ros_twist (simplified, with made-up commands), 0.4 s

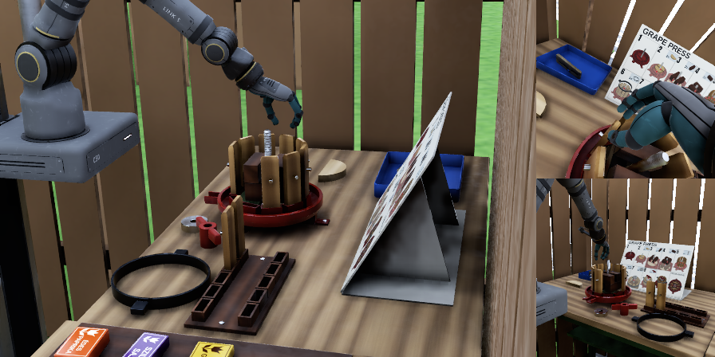R 564 90 203, 5 33 -94, 99 -13 1, 28, tips 12 18 104, 20 60 105, 6 59 106. Base. Camera 979 -1475 670, -26 90 -35, 96 27 -4

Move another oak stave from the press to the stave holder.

twist: {linear: {x: -0.167, y: -0.122, z: 0.006}, angular: {x: -0.59, y: 0.04, z: 0.21}}
gripper: {position: 0.029}
thumb: {thumb_x: 0.000, thumb_y: 0.000, thumb_z: 0.000}
index: {index_x: 0.000, index_y: 0.000, index_z: 0.000}
middle: {middle_x: 0.000, middle_y: 0.000, middle_z: 0.000}
cmd_vel: {linear: {x: 0.000, y: 0.000}, angular: {z: 0.000}}
